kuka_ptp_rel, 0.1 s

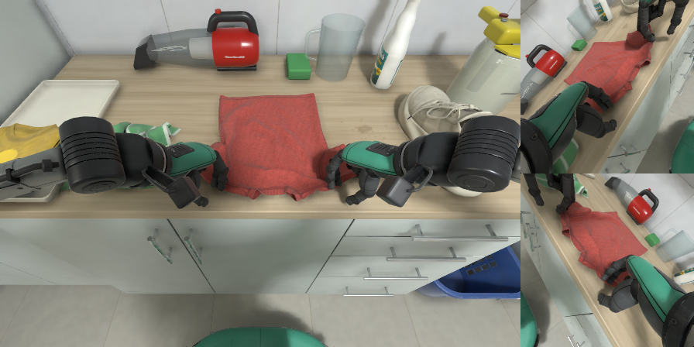R joints 58 79 -66 139 56 -51 38, 386 -154 905, -2 8 -100, 86 51 3, 26, tips 15 26 124, 24 67 125, 6 68 125, -10 40 66, -21 39 59. L joints 57 65 -65 140 48 -62 47, 382 92 907, -2 -9 -100, -86 50 -3, 26, tips 15 -27 125, 23 -67 125, 6 -67 125, -10 -40 66, -21 -39 60. Torso joints 249. Base. Head 0 46. Camera 131 0 1293, 60 0 -80, 0 -100 0

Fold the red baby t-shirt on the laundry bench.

R: PTP_REL {A1 0.51, A2 0.77, A3 0.56, A4 0.27, A5 1.71, A6 -0.42, A7 -0.80}
R: GRIP(27.4)
L: PTP_REL {A1 0.52, A2 0.64, A3 0.57, A4 0.45, A5 1.49, A6 -0.49, A7 -0.34}
L: GRIP(27.5)
